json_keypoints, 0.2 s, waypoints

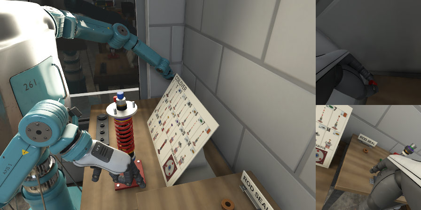R 439 -220 920, 0 14 -99, 100 -4 0, 72, tips 15 -12 123, 16 105 124, 6 44 74. L 549 610 748, 10 -5 -99, -46 -89 0, 2, tips 15 -34 124, 16 -56 126, 6 -44 66. Base. Camera 573 -535 1329, -10 85 -51, 99 12 0
{"right": {"points": [438.7, -236.7, 1039.1, 393.2, -218.2, 920.3, 485.1, -222.3, 920.1], "thumb": [15.1, -12.3, 123.0], "index": [15.6, 105.5, 123.8], "middle": [6.1, 44.0, 74.0]}, "left": {"points": [537.0, 616.2, 866.8, 544.0, 600.4, 747.5, 553.9, 619.6, 747.5], "thumb": [15.0, -33.6, 124.3], "index": [15.9, -56.4, 126.0], "middle": [6.5, -44.0, 65.6]}, "base": [0.0, 0.0, 0.000]}

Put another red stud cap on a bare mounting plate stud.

{"right": {"points": [438.7, -236.7, 1039.0, 393.4, -218.3, 920.2, 484.9, -222.3, 920.0], "thumb": [15.0, -12.0, 123.1], "index": [15.8, 105.6, 124.2], "middle": [6.1, 44.0, 73.8]}, "left": {"points": [536.3, 616.6, 901.9, 543.5, 601.2, 782.7, 552.7, 619.0, 782.6], "thumb": [16.9, -48.2, 119.6], "index": [18.9, -41.6, 120.8], "middle": [6.5, -44.0, 63.1]}, "base": [-0.1, 0.0, 0.000]}
